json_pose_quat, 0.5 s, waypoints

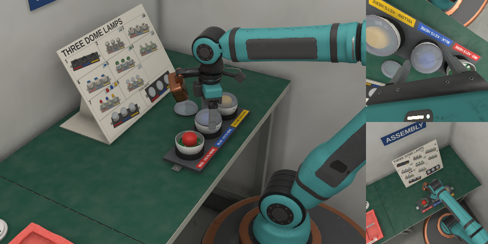R 295 109 868, 0 0 -100, -86 51 0, 87. Camera -503 890 1612, 63 -54 -57, -65 -76 0
{"arm": {"position": [0.295, 0.109, 0.868], "rotation": [0.001, 0.493, -0.870, 0.000], "gripper": 0.087}}

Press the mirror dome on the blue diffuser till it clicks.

{"arm": {"position": [0.295, 0.108, 0.896]}}
